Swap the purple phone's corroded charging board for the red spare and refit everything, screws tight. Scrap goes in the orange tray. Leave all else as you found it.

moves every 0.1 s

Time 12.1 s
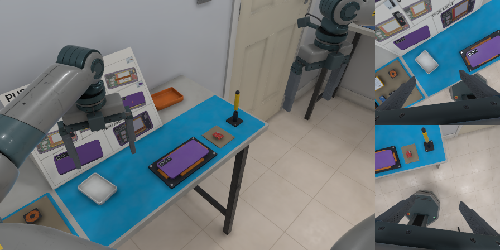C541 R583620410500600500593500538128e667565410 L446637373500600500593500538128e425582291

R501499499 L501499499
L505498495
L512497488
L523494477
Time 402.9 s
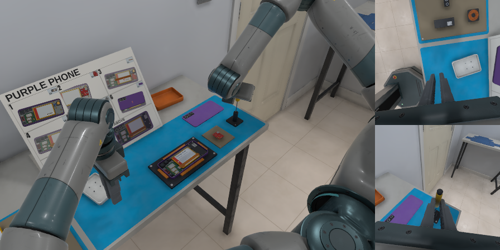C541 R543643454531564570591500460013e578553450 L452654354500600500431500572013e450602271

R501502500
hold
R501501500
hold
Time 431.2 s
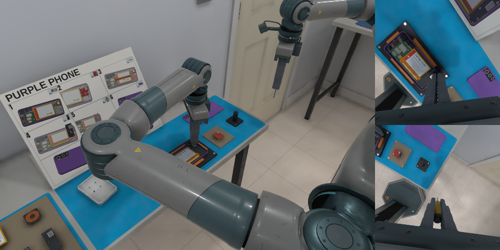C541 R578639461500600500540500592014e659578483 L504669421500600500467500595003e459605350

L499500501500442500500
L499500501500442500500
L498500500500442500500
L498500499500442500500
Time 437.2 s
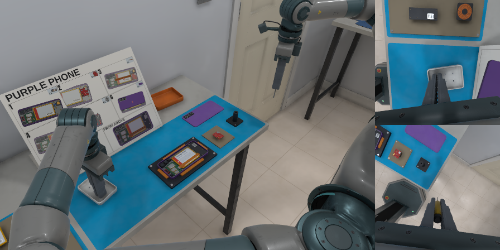C541 R578639461500600500540500592014e659578483 L436672370500600500419500558003e447608285

hold
hold
hold
hold
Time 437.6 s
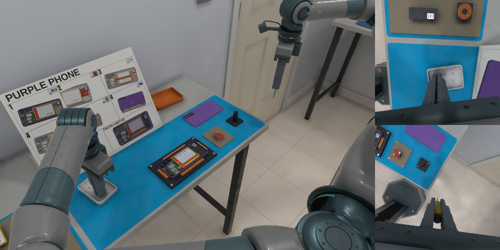C541 R578639461500600500540500592014e659579483 L436672370500600500419500558003e447608285

L501500499500500500510
L501500499500500500509
hold
L500496499
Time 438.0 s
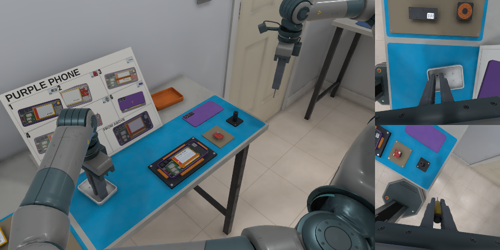C541 R577639461500600500540500592014e659579483 L436672370500600500419500558012e447608285

L501492500
L501485500
L505480503500501500500
L514481510500511500503
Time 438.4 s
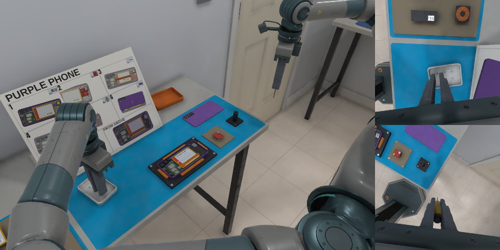C541 R577639461500600500540500592014e659579483 L437668370500600500419500559012e447607286

L526485519500522500500
L539491529500534500495
L547496535500541500500
L552499539500545500500e499496543
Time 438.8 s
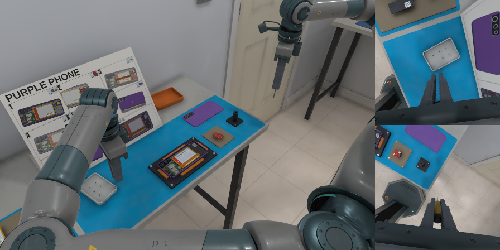C541 R578639461500600500540500592014e659579483 L450665380500600500449500586009e446606294

L554499540500546500500
L554498540500546500500
L554498540500546500500
L554499540500546500500
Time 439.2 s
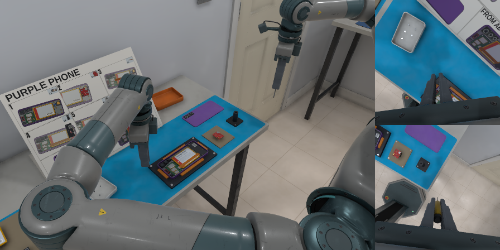C541 R578639461500600500540500592014e659580483 L469665395500600500503500600009e447604311

L554500540500546499500
L554500540500546499500
L553500539501544499500
L549501536501539500500e515499550
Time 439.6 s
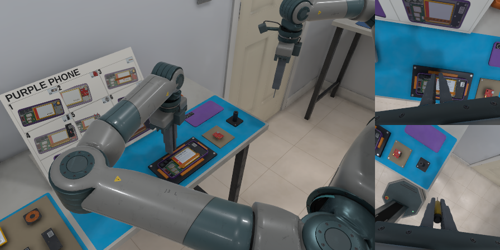C541 R578639461500600500540500592014e659580483 L487665409500600500555500584009e451605330

L543503532501531500500
L534506525501519500500
L526509518
L515507509
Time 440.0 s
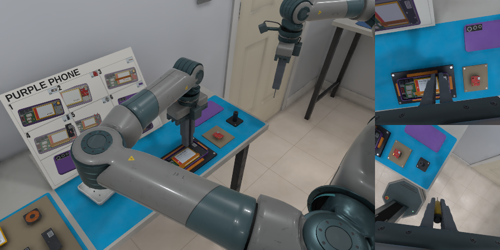C541 R578639461500600500540500592014e659579483 L499667418500600500572500569009e456605344

hold
L501500500500500500500
hold
L500499499
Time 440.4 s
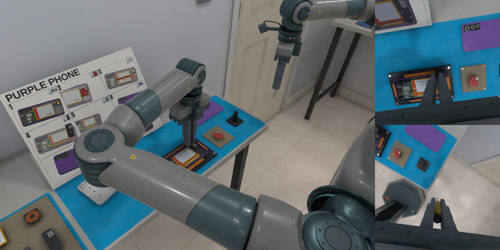C541 R578639461500600500540500592014e659579483 L500668418500600500572500569009e457606345

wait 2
L499499498
hold
L499500498
hold
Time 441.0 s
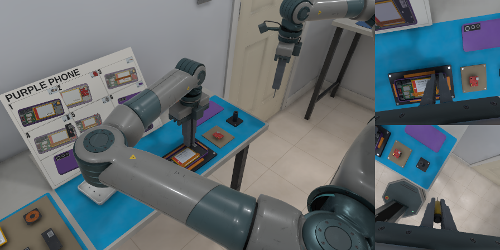C541 R578639461500600500540500592014e659579483 L500668418500600500572500569009e457606345

hold
L500499498
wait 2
L500501499
L500502499
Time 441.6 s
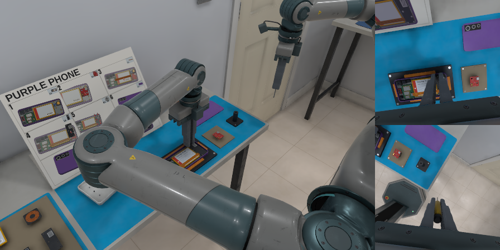C541 R578639461500600500540500592014e659579483 L500668418500600500572500569009e456606345

L500504499
hold
hold
hold
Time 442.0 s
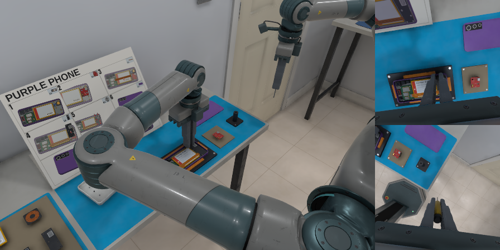C541 R578639461500600500540500592014e659579483 L500669418500600500572500569009e456606345

L500500499500500500497
hold
L500500498500500500497
hold
hold
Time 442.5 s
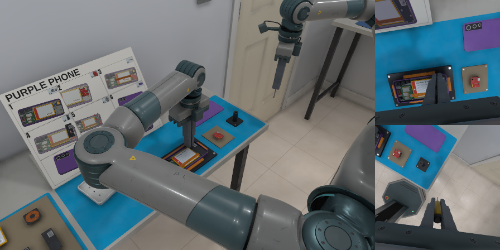C541 R578639461500600500540500592014e659579483 L500669418500600500572500569003e456607345

L500500498500500500506
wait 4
L500500499500480500500
L500500499500461500500
L500500499500447500500
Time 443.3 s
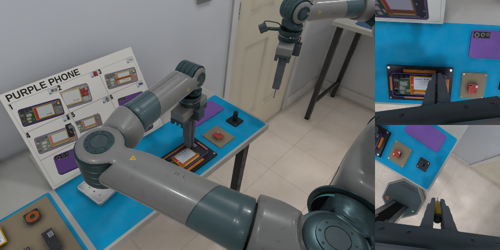C541 R578639461500600500540500592014e659579483 L500669418500600500551500586003e456606345

L500500499500443500500
L500500499500442500500
L500500499501443500500e500495499
L500500499501443500500
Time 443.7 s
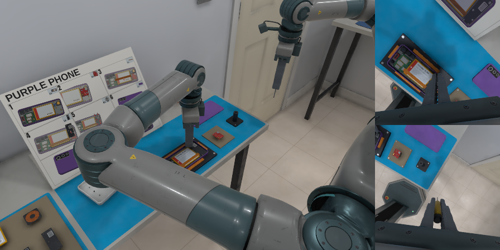C541 R578639461500600500540500592014e659579483 L500669418500600500484500599003e456606345

L500500498501443500500
L500500498500442500500
L500500498500442500500
L500500498500442500500
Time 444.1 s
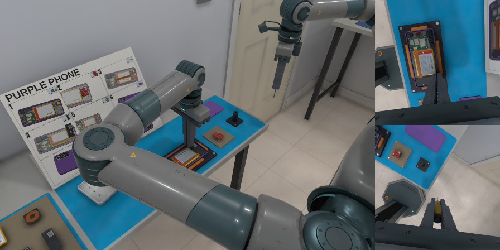C541 R578639461500600500540500592014e659579483 L500669418500600500424500565003e456604345

L500500498500443500500
L500500499500443500500
L500500499500443500500e501494501
L500500499500442500500
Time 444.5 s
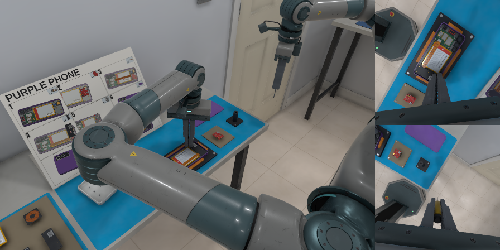C541 R578639461500600500540500592014e659579483 L500669418500600500400500502003e457603345

L500500499500442500500
L500500499500442500500
L500500499500443500500
L500500499500443500500
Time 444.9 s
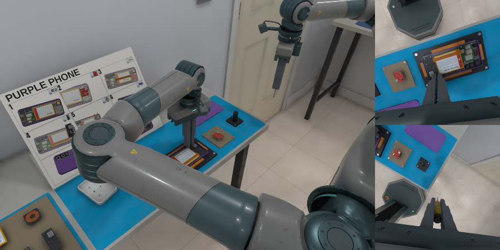C541 R578639461500600500540500592014e659579483 L500669418500600500423500437003e457601345

L500500499500446500500
L500500499500462500500
L500500498500480500500
hold
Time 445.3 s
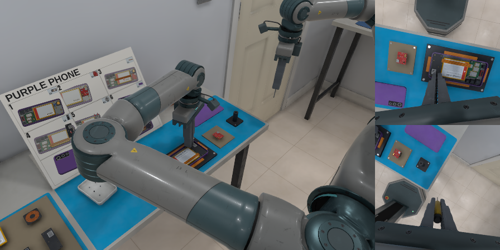C541 R578639461500600500540500592014e659579483 L500669418500600500455500410003e457600344

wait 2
L500498499
L500497499
L500495499
L501494499
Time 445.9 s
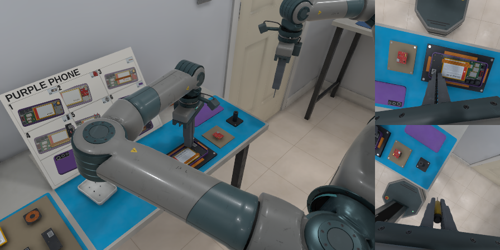C541 R578639461500600500540500592014e659579483 L500669418500600500456500410003e457600344

hold
hold
hold
hold
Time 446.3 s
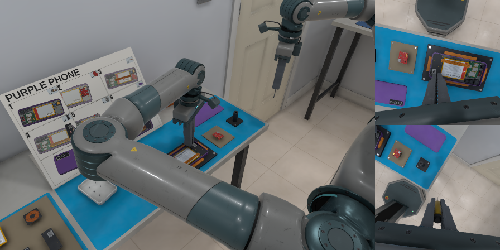C541 R578639461500600500540500592014e659579483 L500668418500600500456500410003e457599345

L493495493
L485491487500502500500
L474489479501510500500
L466491473500521500500
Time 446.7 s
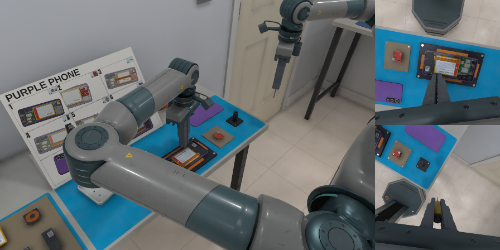C541 R578639461500600500540500592014e659579483 L494665414500600500450500413003e455599340

L456495466500535500500e485503457
L450497462500546500500e485505451
L447499459500551500500e486507447
L446499458500553500500e489508449
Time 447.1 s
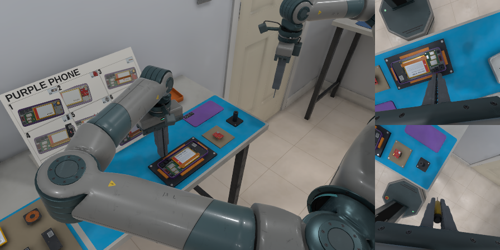C541 R578639461500600500540500592014e659579483 L477665401501600500413501451003e449600323

L446500459500553501500
L447499459500553501500
L448500460500552501500
L449500460500551500500
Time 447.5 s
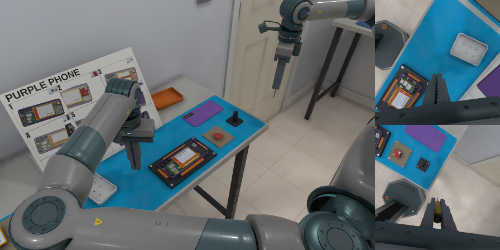C541 R578639461500600500540500592014e659579483 L458665387500600501401500513003e446603305

L451501462499547500500
L454503465499541500500
L462506471500529501500e501505475
L470510477500516501500e501505481
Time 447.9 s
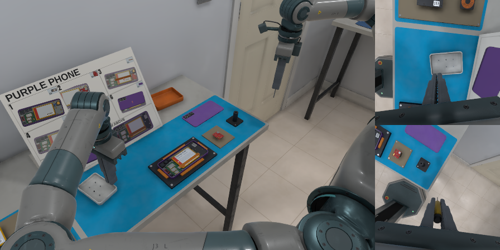C541 R577639461500600500540500592014e659579483 L442666376501600500416501555003e446606292

L481509485e501502487
L491505492e500503496
Le500501500
hold
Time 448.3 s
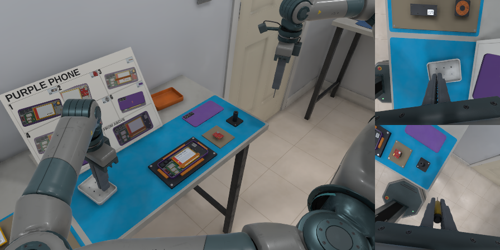C541 R578639461500600500540500592014e659578483 L438668373500600500418500557003e447606289

hold
L501499500
L501503500
L501507500500501500500
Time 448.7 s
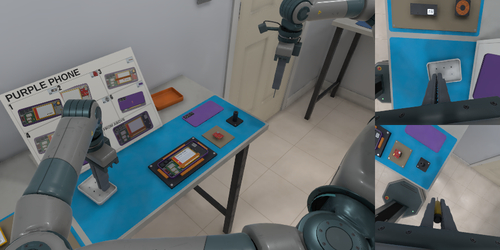C541 R578639461500600500540500592014e659579483 L438669373500600500418500557003e447607289

L501508500
L501507499
L501505499
L501503499
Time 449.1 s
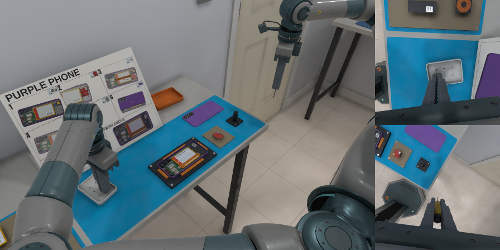C541 R578639461500600500540500592014e659579483 L438672373500600500419500558003e446608289

hold
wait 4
L501500501
hold
hold
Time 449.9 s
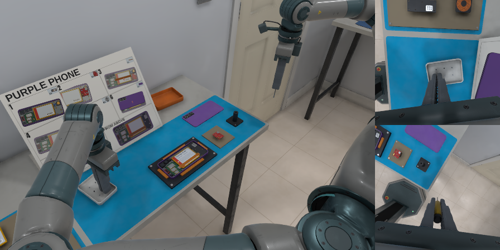C541 R578639461500600500540500592014e659579483 L439672374500600500419500558003e446608289

hold
L501500499500500500510
L501500499500500500509
hold
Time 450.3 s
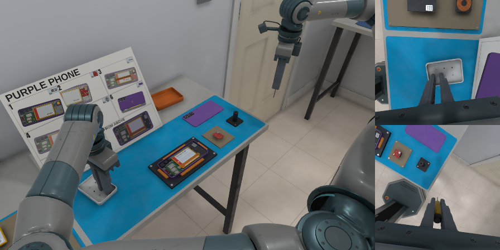C541 R577639461500600500540500592014e659579483 L439672374500600500419500558012e446608289

hold
L501498500
L501495500
L501492500
L502484500
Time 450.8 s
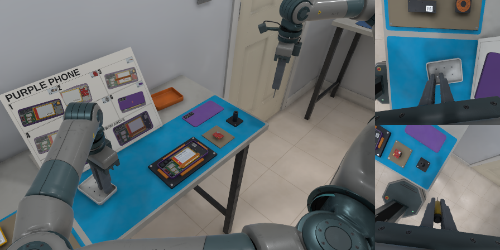C541 R578639461500600500540500592014e659579483 L439671374500600500419500558012e446608289

L507479503500500500497
L523480513500502500500
L541486524500503500497
L555493533500505500500e499492537
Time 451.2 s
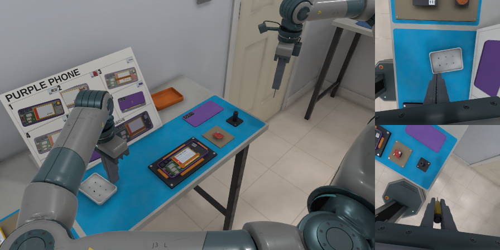C541 R578639461500600500540500592014e659579483 L447665379500600500420500560001e446605293

L560497536500505500500
L562498536500506500500
L562498536500506500500
L562499536500506499500
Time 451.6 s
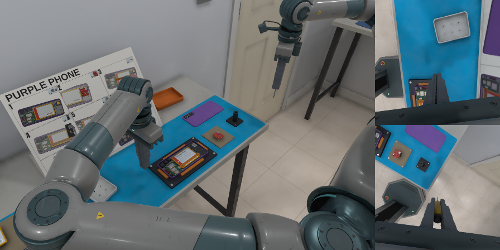C541 R578639461500600500540500592014e659579483 L469665392499600499424500565001e447603308

L562500537501505499500
L562499537501505499500
L562499536501505500500e514495558
L561501535500505500500e517496559
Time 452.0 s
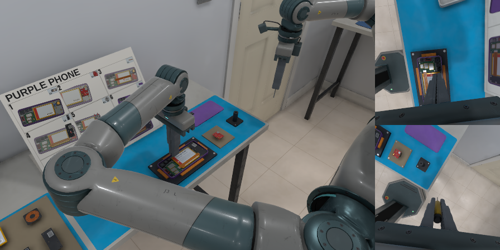C541 R578639461500600500540500592014e659579483 L491665405500600500428500570001e450602327

L557503533500505500500e519497556
L547507527
L534508519
L519506510
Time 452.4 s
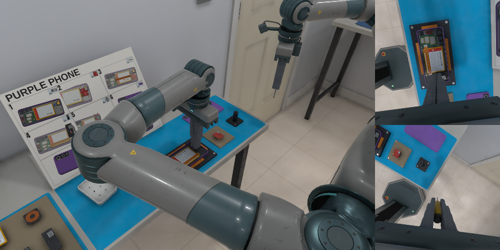C541 R578639462500600500540500592014e659579483 L506667414499600499431500572001e457601344

L508503503501500499500
hold
hold
hold
